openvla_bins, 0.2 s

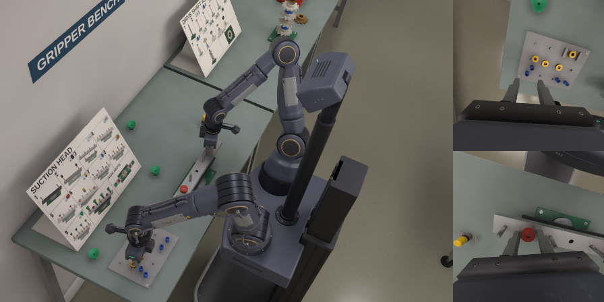R -66 -8 1888, -12 61 78, -10 78 -62, 37. L -276 337 1545, -11 62 77, 25 -73 63, 37. Base. Camera 1571, 12 -62 -77

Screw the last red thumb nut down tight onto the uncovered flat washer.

128 128 128 128 127 127 43 128 128 128 128 128 128 87 128 128 128
